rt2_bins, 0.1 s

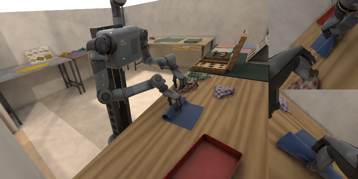R 471 0 827, 15 1 -99, 99 1 15, 31, tips 17 19 124, 25 66 125, 6 66 125, -14 63 122. L 414 175 876, 0 -1 -100, -95 32 -1, 22, tips 17 -28 124, 25 -66 124, 6 -66 125, -14 -67 121. Base. Camera 749 -716 1379, -58 66 -47, 78 61 -11

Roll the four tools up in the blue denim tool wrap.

0 128 128 128 128 128 128 213 128 129 128 128 128 128 128 127 128 128 128 128 128 128 128 128 128 128 196 128 128 128 128 128 128 128 128 128 128 128 128 128 128 128
